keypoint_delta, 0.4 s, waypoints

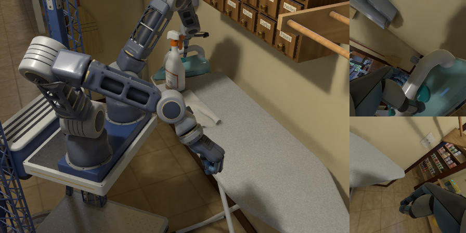R 84 726 787, 0 100 0, 92 0 -39, 0, tips 11 33 104, 16 41 105, 5 36 60, -8 34 54. L 19 842 1753, -8 100 3, 34 6 -94, 60, tips 13 -3 104, 17 -76 105, 3 -75 105, -11 -76 102. Camera 1825, -1 57 82, 100 2 0

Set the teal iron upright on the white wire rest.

R500500500t501504499i500501500m500500500r500500500 L497481498499500505502500496t500500500i500499500m500500500r500500500
